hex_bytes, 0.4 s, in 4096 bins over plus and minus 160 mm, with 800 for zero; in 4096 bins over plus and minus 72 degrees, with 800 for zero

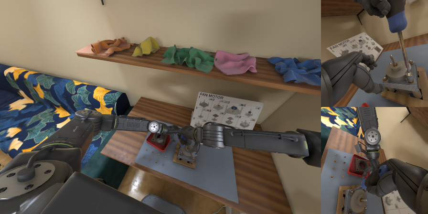R 114 494 250, 3 100 0, -55 2 83, 20, tips 13 22 104, 20 56 106, 4 53 105, -9 36 47, -18 35 42. L 112 614 327, 42 89 -19, -87 33 -36, 49, tips 13 -8 104, 20 -70 106, 5 -70 105, -8 -34 55, -18 -33 50. Base. Camera 753, 0 71 70, 100 0 0

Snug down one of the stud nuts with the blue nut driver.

8097FE846800800800F02800800800800800800800800800800800800800800800800800800800800800629800800800800800800800800800800800800800800800800800800
